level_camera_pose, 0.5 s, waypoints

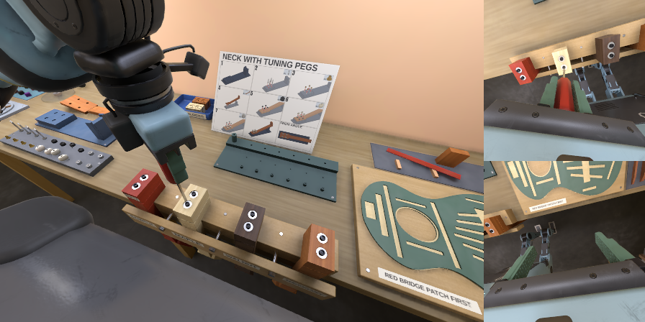R 403 144 -38, 0 100 0, 94 0 -34, 110. L -109 220 181, -1 100 0, 67 1 -74, 26. Base. Head 20 48. Camera 446, 0 74 67, 100 0 0
R601536240500600500594500466110 L473555295499600500567501426026 B500500500 E500500

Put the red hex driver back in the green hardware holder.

L473554295499600500599501514000
